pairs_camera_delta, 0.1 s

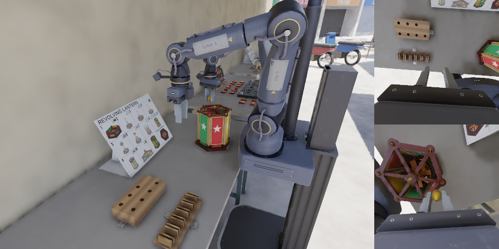R 128 -146 1218, 2 90 44, -76 -27 59, 24. L -21 -27 785, 2 90 43, 43 -39 81, 35. Base. Camera 1460, -2 -90 -43

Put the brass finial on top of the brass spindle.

R: position x=+8 y=+7 z=-49 rotation rx=-0.4 ry=-7.1 rz=-3.4 grip=-24 | L: position x=+0 y=+0 z=+0 | base forward=+0 left=+0 turn_left=+0.0
